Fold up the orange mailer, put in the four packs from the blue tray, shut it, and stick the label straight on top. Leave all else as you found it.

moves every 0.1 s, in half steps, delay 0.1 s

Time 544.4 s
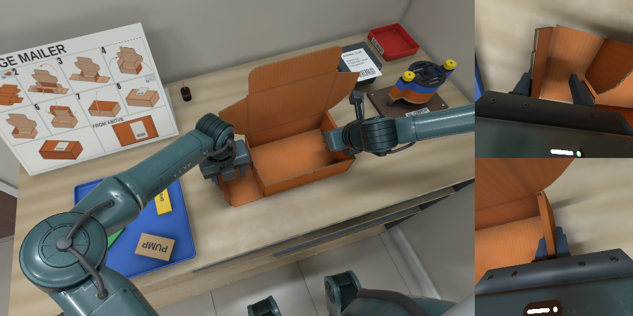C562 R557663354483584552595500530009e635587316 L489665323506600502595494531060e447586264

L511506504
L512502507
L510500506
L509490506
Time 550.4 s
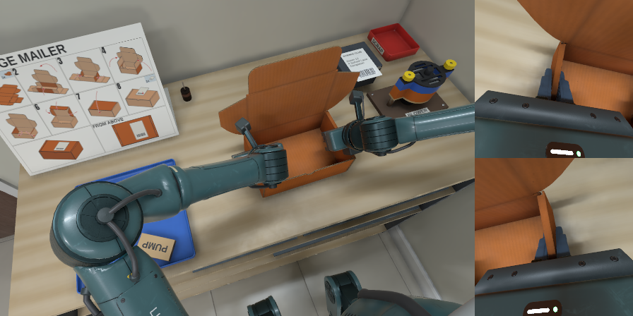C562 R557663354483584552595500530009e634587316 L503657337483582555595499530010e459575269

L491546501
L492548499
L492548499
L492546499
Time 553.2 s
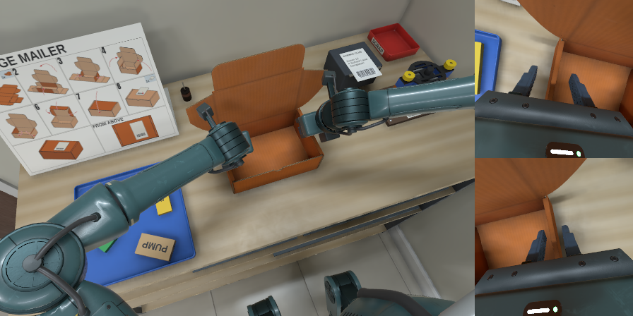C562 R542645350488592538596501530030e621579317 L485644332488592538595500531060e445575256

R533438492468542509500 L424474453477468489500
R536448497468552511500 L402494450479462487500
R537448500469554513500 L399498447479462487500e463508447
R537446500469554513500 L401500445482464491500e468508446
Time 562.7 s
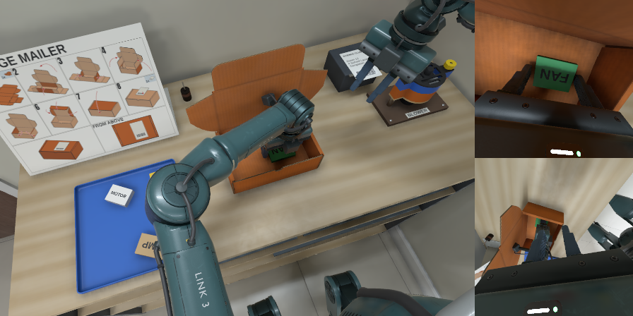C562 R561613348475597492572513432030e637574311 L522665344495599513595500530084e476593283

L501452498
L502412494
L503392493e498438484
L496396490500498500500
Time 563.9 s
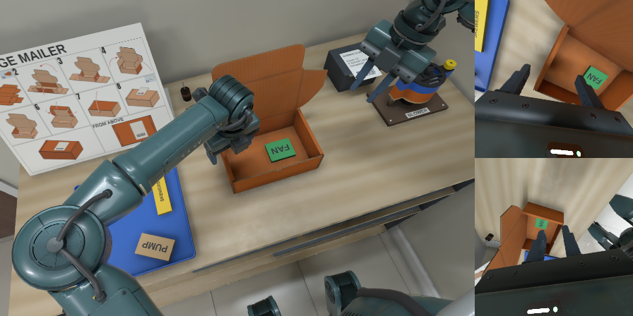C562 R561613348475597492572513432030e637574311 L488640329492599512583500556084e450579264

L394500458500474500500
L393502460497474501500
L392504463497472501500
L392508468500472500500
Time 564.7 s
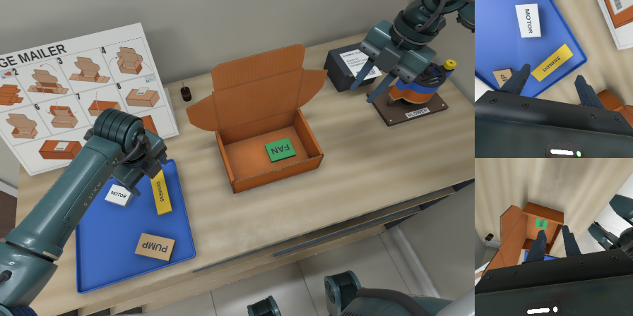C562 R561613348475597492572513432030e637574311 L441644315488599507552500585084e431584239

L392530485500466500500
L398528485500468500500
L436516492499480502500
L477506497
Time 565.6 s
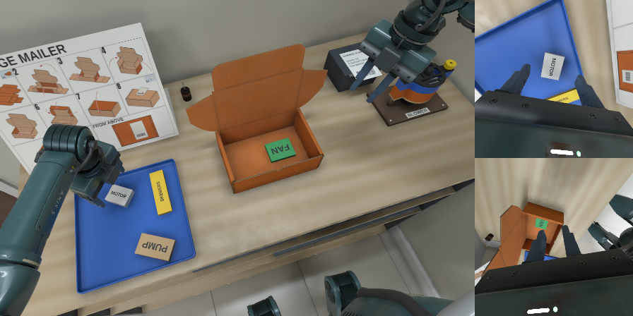C562 R561613348475597492572513432030e637574311 L418650312486599504529500596084e429589236

L501526498
L501532498500500500497
L501534498
L501540498500500500497
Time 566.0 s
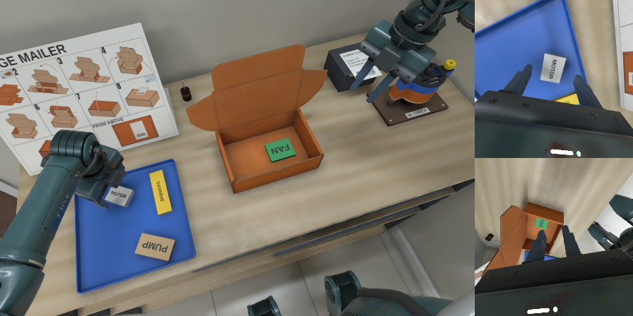C562 R561613348475597492572513432030e637574311 L418657312486599504529500596077e428591236

L501546498
L500538500500500500497
L500522500
L500508500501500498497
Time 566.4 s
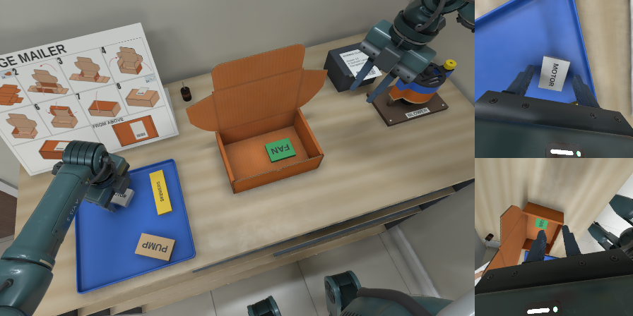C562 R561613348475597492572513432030e637574311 L418664312486599504529500596071e428594237

hold
L500500500500500500497
Le502492501
hold
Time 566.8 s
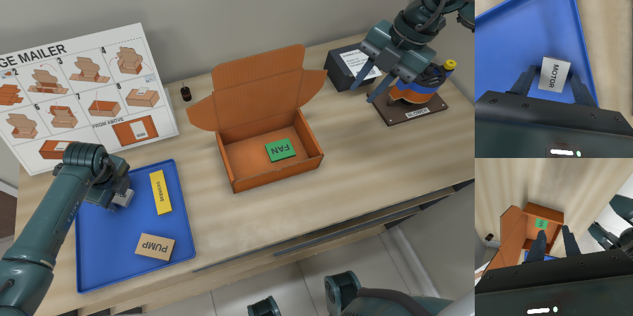C562 R561613348475597492572513432030e637574311 L418665312487599504529500596065e428593237

hold
L500500500500500500497
hold
L500500500500500500497
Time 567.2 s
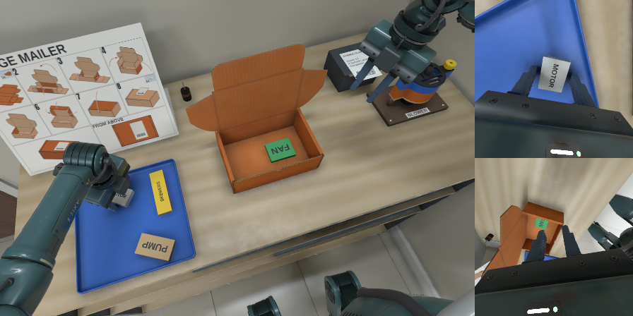C562 R561613348475597492572513432030e637574311 L418665312487599504529500596062e428593237

hold
L498500499500500500497
hold
L500500500500498500497
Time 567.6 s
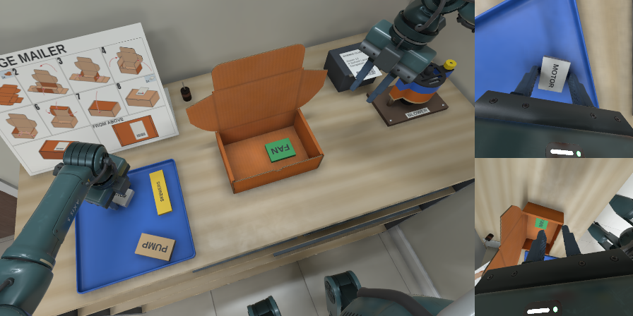C562 R561613348475597492572513432030e637574311 L418664312487599504529500596056e428593237

hold
L500500500500500500497
hold
L500500500500500500497
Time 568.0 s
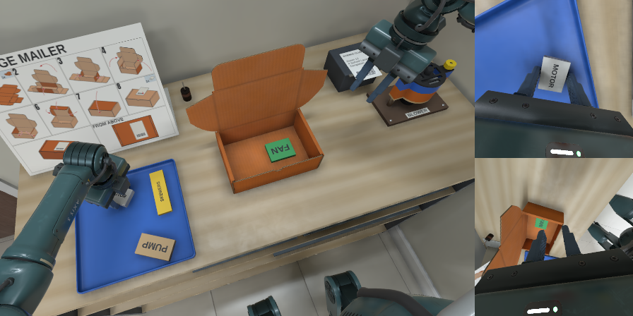C562 R561613348475597492572513432030e637574311 L418665312487599504529500596050e428593237

hold
L500500500500500500497
hold
L500500500500500500497
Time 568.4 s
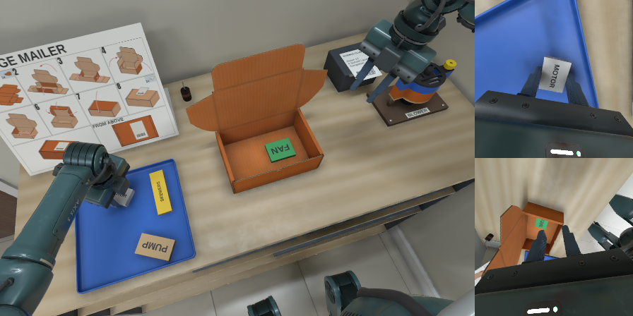C562 R561613348475597492572513432030e637574311 L418665312487599504529500596044e428593237

hold
hold
L500500500500500500497
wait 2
L504450501500502500500
L512404503500506500500
L545398507502520501500
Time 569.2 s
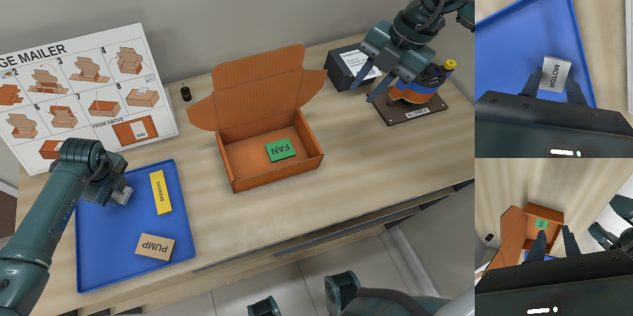C562 R561613348475597492572513432030e637574311 L419657312487599504530500595043e428592236

L577426511500536500500
L601448517500548500500e511470511
L611464518500552500500
L615472520498552499500
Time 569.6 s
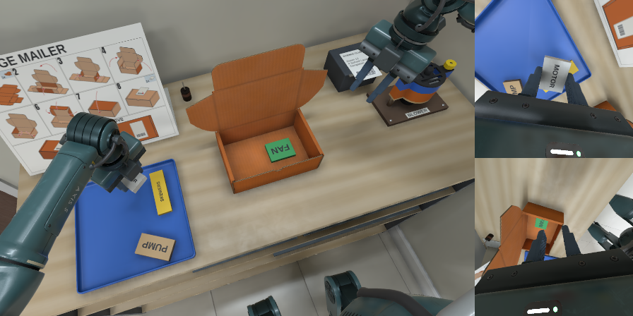C562 R561613348475597492572513432030e637574311 L439642315488599509559500581043e430584237

L616478523498548499500
L615484531501542498500
L616490538501538498500e536480560
L611496544500532500500e546480568
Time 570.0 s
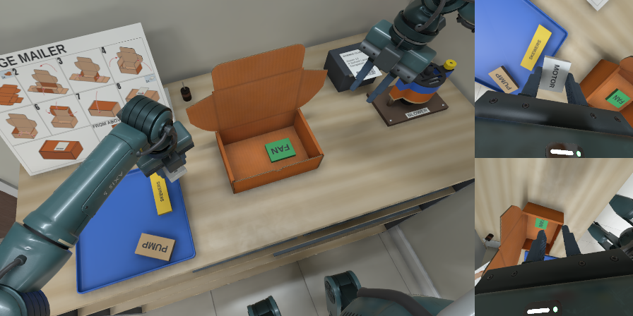C562 R561613348475597492572513432030e637574311 L464638321492599512582500557043e436580247

L607500549500526500500e553488573
L608504552501524498500e558496575
L608504554501524498500e564500573
L605512550501524498500e567506570
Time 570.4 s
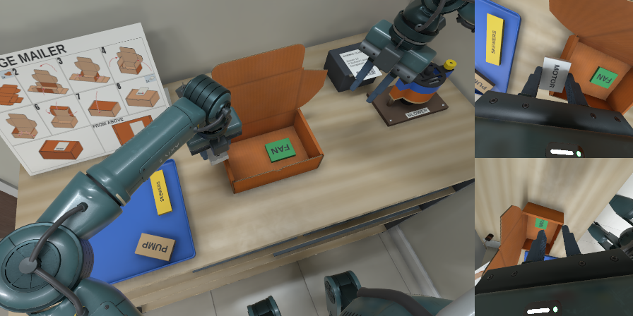C562 R561613348475597492572513432030e637574311 L488638331494599513592500540043e449578263

L594524544501520498500e564514562
L558550527500512500500e539524542
L525574512500506500500e516532524
L506588502
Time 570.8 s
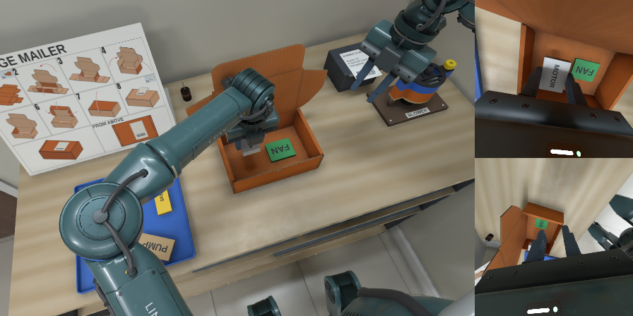C562 R561613348475597492572513432030e637574311 L502648338496599513595500530043e459583273

L500586500
L498570499
L500550500
L500526500
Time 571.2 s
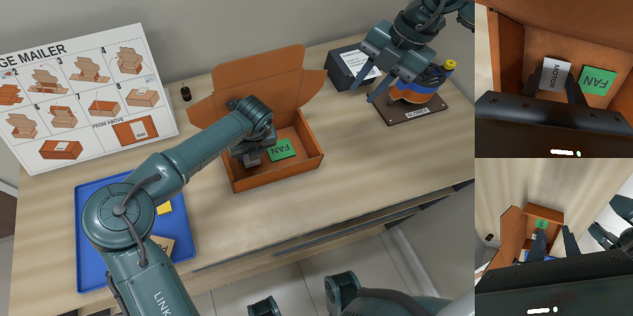C562 R561613348475597492572513432030e637574311 L502664338496599513595500530043e459591275

hold
hold
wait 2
L498500499500500500515
hold
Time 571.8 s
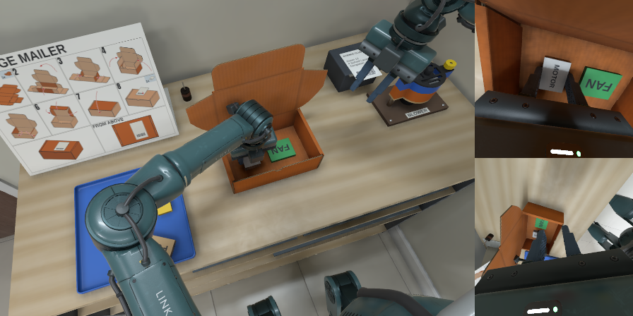C562 R561613348475597492572513432030e637574311 L502665338496599513595500530043e459591275

L500498500
L500490500
L501452496
L502412494
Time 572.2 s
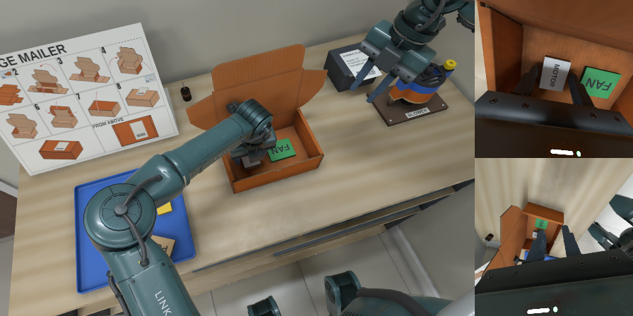C562 R561613348475597492572513432030e637574311 L502661338496599513595500530058e458589274

L503390493
L496396490500498500500
L458434477500484500500e473464465
L416476462500468500500e448478447
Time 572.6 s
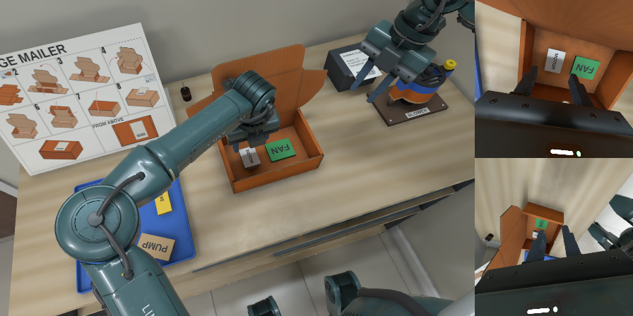C562 R562613348475597492572513432030e637574311 L499641335495599513594500535058e455580269

L396498454500460500500e436494438
L394500453500460500500e440498435
L396498454497462501500
L394498451499460502500
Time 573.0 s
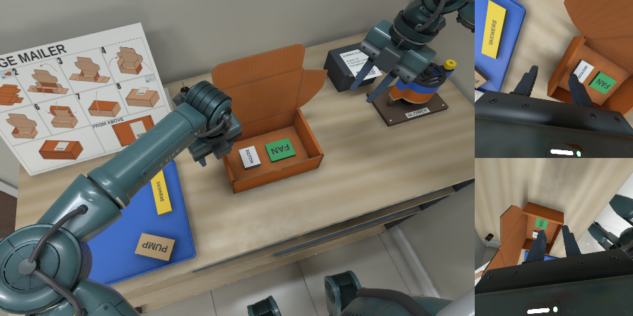C562 R561613348475597492572513432030e637574311 L476640325492599511580500560058e442579255

L403504442500460500500
L412508430500458500500
L428516415499456502500
L443522404497458501500e463516414
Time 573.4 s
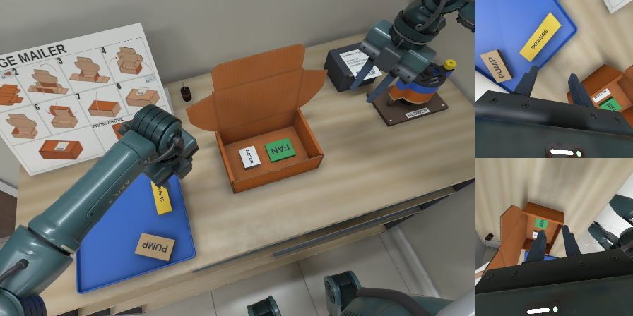C562 R561613348475597492572513432030e637574311 L457642310489599509557499582058e431582238

L458524399498460499500e469516410
L466526396500460500500
L469528393499460502500
L471528400497464501500
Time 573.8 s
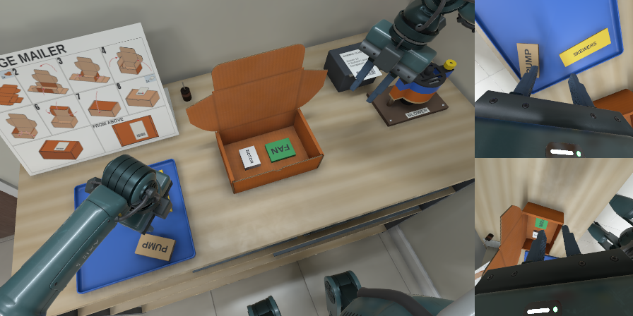C562 R561613348475597492572513432030e637574311 L449647291487599506534499594058e426585223

L482518437498478499500
L494506478500492500500
hold
hold
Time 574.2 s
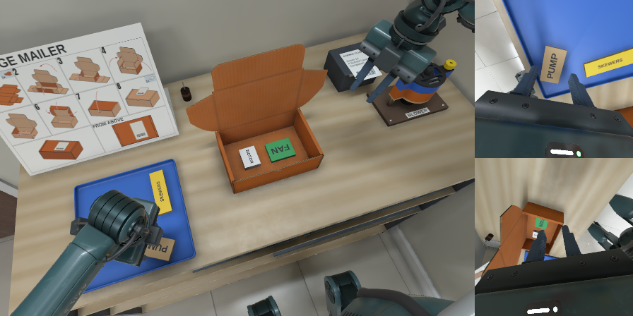C562 R562613348475597492572513432030e637574311 L446650280486599504521499598058e424592209

L500532500498500499497
L501562498
L500564500
L502548501
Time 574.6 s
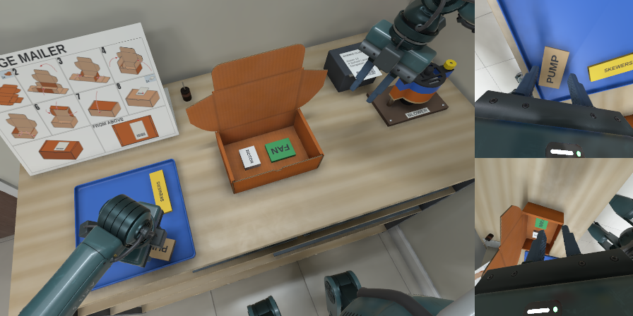C562 R561613348475597492572513432030e637574311 L446660280487599502520500598055e423594211

L502532501
L500520500
hold
L500502500
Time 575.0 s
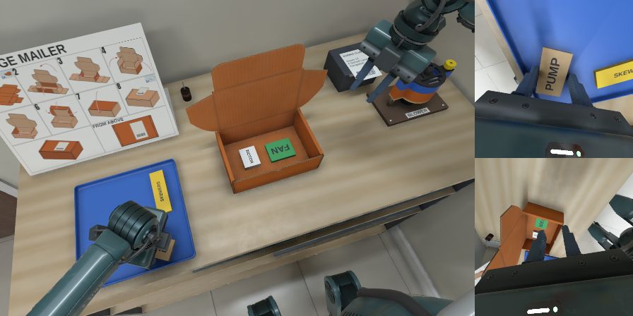C562 R561613348475597492572513432030e637574311 L446665280487599503520500598055e423595212

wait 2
L500500500500500500497
hold
L500500500500500500497
hold
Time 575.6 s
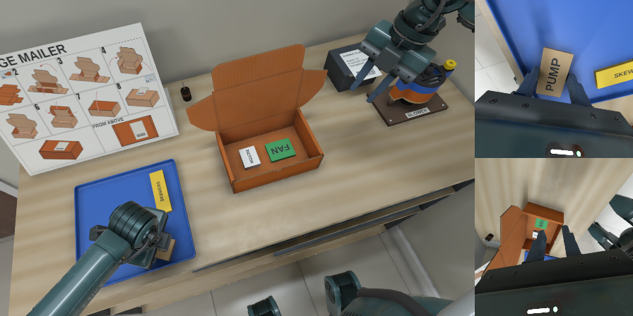C562 R561613348475597492572513432030e637574311 L446665280487599503520500598049e423595212

L500500500500500500497
hold
hold
L500500500500500500497
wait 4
L501450503
L503402514500506500500
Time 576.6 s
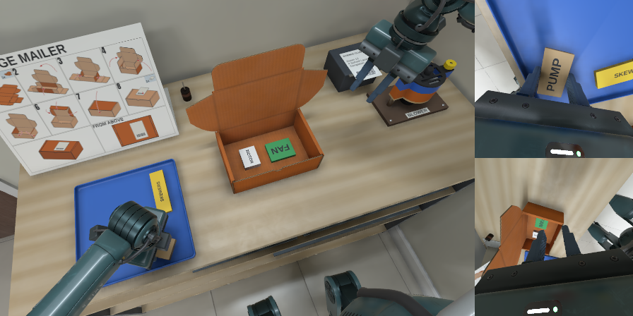C562 R561613348475597492572513432030e637574311 L446664280487599502520500598047e423595211

L512398546500524500500
L522422580500542500500
L529446604500554500500
L535464613500560500500
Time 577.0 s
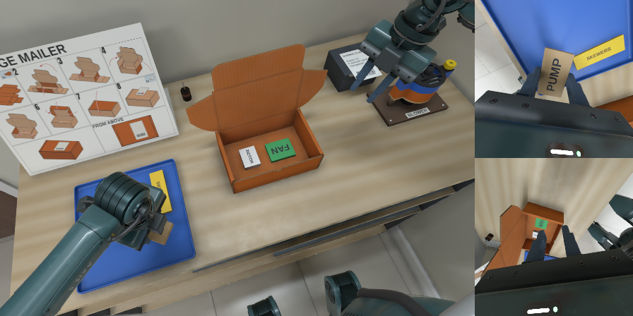C562 R561613348475597492572513432030e637574311 L450644292487599506541500591047e426586224

L544474612500560500500
L557478607502554501500
L575484592503546499500e545478591
L594490578503536499500
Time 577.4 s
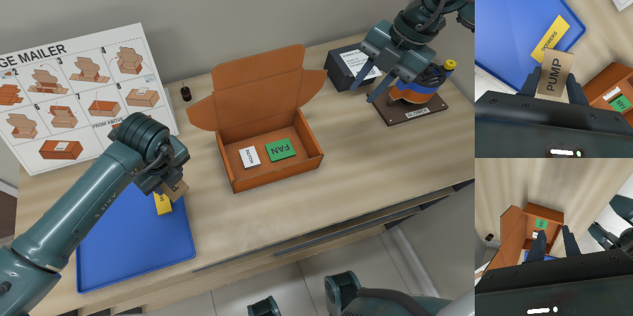C562 R561613348475597492572513432030e637574311 L459639313490599509572501570047e432582240

L605496561500526500500
L610502553500522500500
L612504549501518498500
L614502550503518499500e571492569
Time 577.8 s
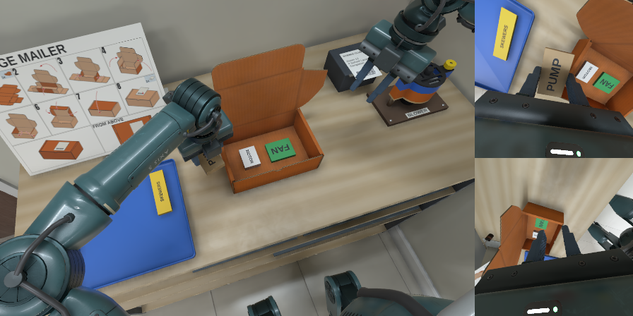C562 R561613348475597492572513432030e637574311 L483638328493599511586500550047e447580262

L614502550502518501500
L614502550502518501500
L612504549501518498500
L606508547501518498500
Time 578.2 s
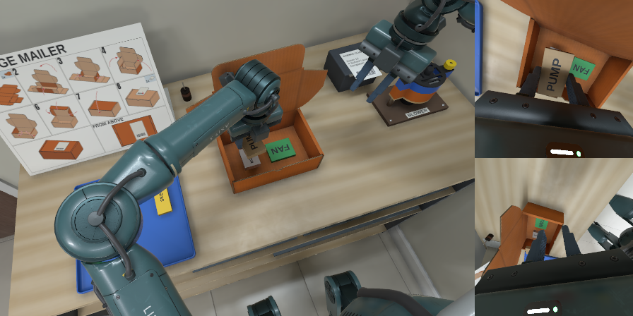C562 R561613348475597492572513432030e637574311 L505638337494599513592501540047e461579273

L583534535500514500500
L550564520502508501500
L520582510
L506586502
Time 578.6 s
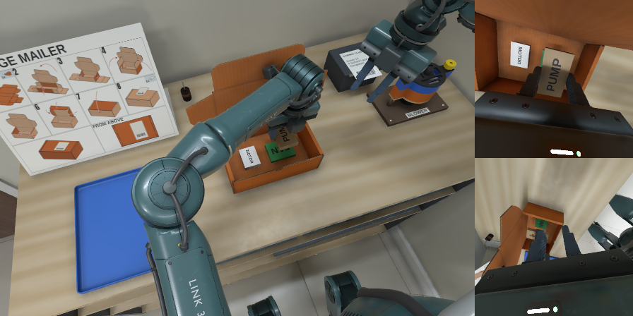C562 R562613348475597492572513432030e637574311 L523646344495599513595501531047e476585282

L500572500e500532506
L498554499e502520505
L498526499
L500508500
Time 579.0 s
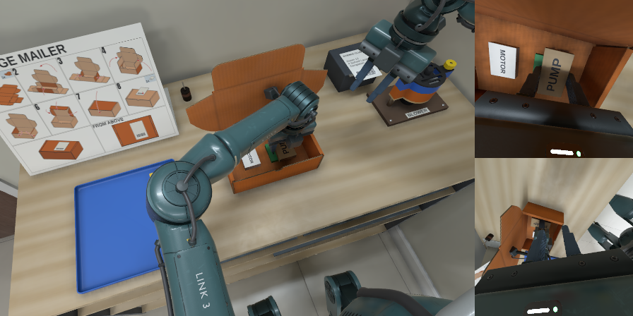C562 R561613348475597492572513432030e637574311 L524662345495599513595500531047e477592283

L500502500
hold
L500502500498500499515
L500500500
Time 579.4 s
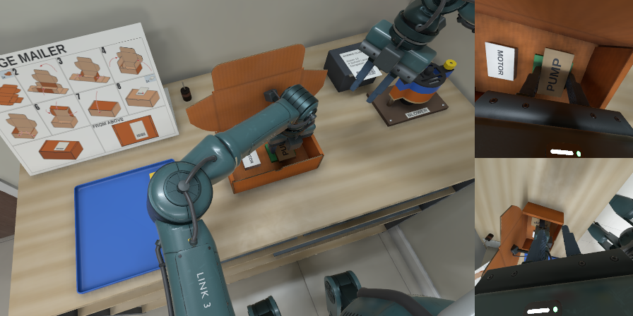C562 R561613348475597492572513432030e637574311 L524662345495599513595500531049e477592284

hold
L500496500
L500490500
L501458496
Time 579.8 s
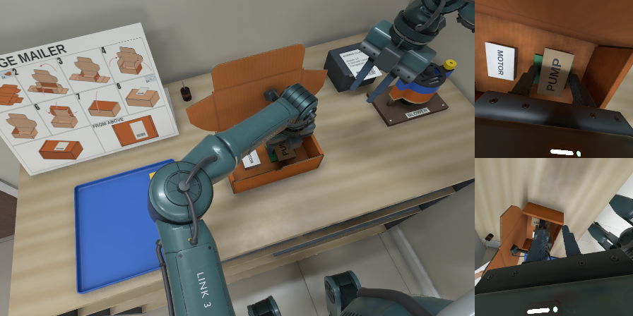C562 R561613348475597492572513432030e637574311 L524661345496599513595500531062e477592283

L503422493
L501402492
L494410489
L457446478
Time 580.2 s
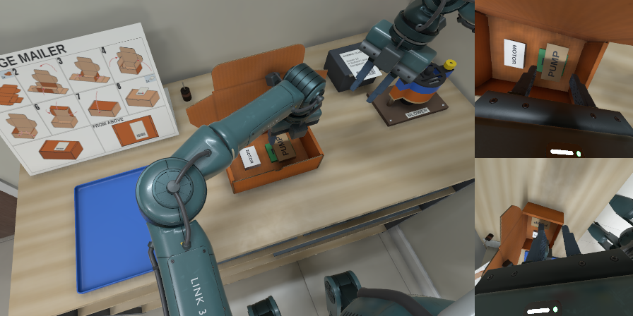C562 R561613348475597492572513432030e637574311 L524643343496599513595500531062e475583281

L415480464
L390498456
L390498456e412494441
L390498456500498500500e418494435
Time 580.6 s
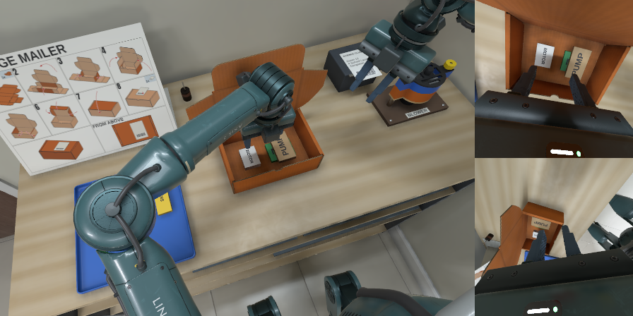C562 R561613348475597492573513432030e637574311 L503640335496599513595500531062e457581270

L394500458e425498434
L392500457
L392500457
L394500458
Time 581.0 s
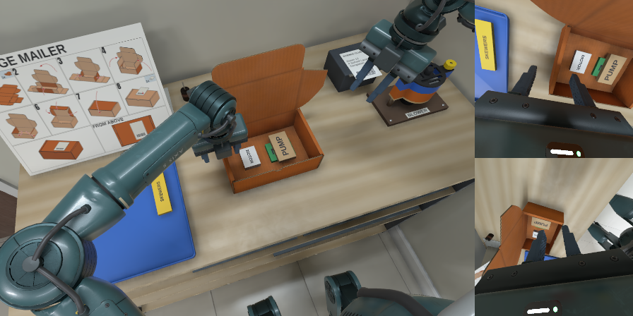C562 R561613348475597492572513432030e637574311 L479640326496599514595499531062e441582255

L394500458
L393510460499498502500
L394524464e464518434
L397544472500498500500
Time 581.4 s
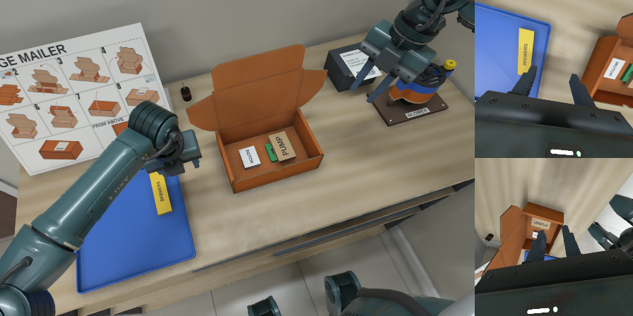C562 R561613348475597492572513432030e637574311 L456643317496599513595500532062e431586241

L411552480500498500500
L447538487
L480514496
hold
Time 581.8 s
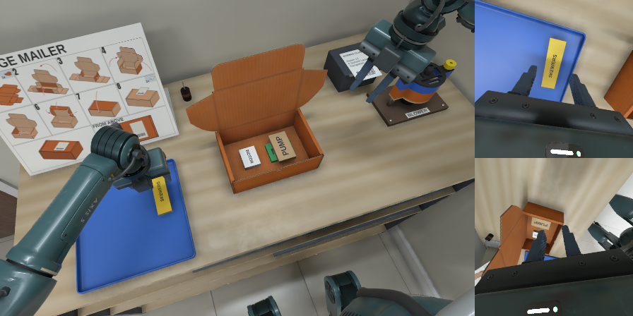C562 R561613348475597492572513432030e637574311 L444650315496599513594500533062e428590235

L502500501
hold
hold
L500534500500498500497
L501566498
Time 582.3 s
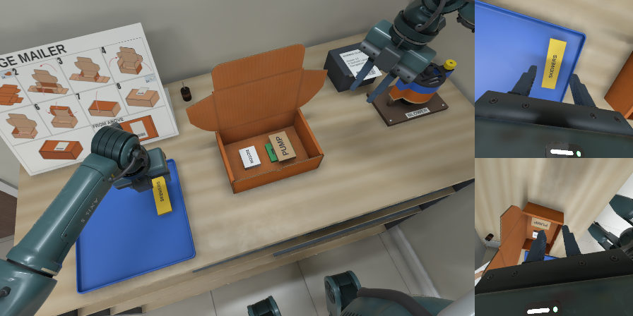C562 R561613348475597492572513432030e637574311 L444650315495599513594500533062e428590235

L501564498500500500497
L501544498
L500526500500500500497
L500518500
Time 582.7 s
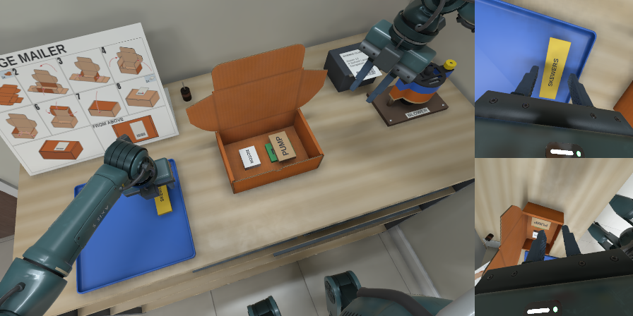C562 R561613348475597492572513432030e637574311 L444663314495599513594500533053e428595236

L500510500
hold
hold
hold
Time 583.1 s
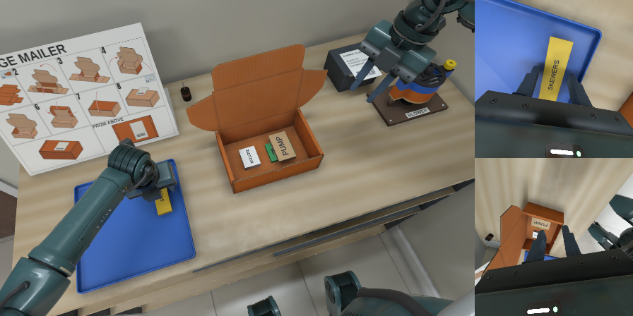C562 R561613348475597492572513432030e637574311 L444665314495599513594500533053e428595236

L500498500500500500497
hold
L500500500500500500497
hold
L500500500500500500497
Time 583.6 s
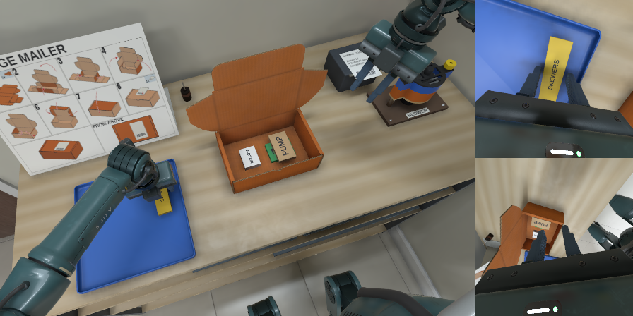C562 R561613348475597492572513432030e637574311 L444665314495599513594500533047e428595236

hold
L500500500500500500497
hold
L500500500500500500497
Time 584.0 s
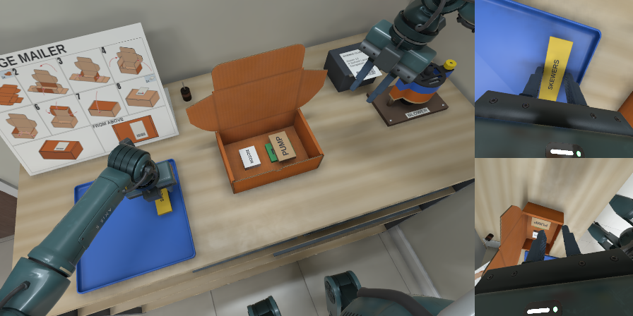C562 R561613348475597492572513432030e637574311 L444665314495599513594500533041e428595236

hold
L500500500500500500497
hold
L500500500500500500497
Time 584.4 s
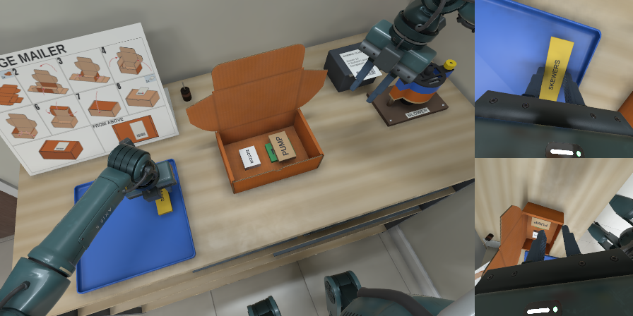C562 R561613348475597492572513432030e637574311 L444665314495599513594500533035e428595236

hold
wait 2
L500452500e502474494
L506404502
L529386507500502500500
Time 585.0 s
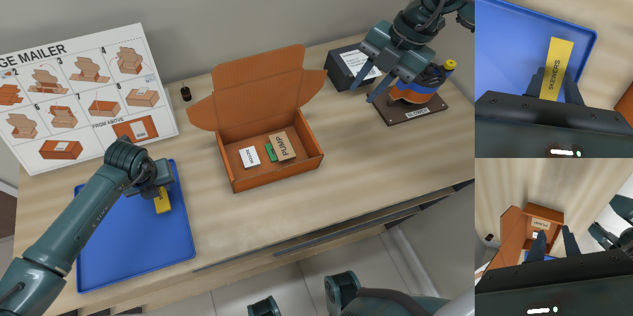C562 R561613348475597492572513432030e637574311 L444655315495599514594500533035e428591235

L555404513
L578432525500502500500
L598456535500504500500
L606480542
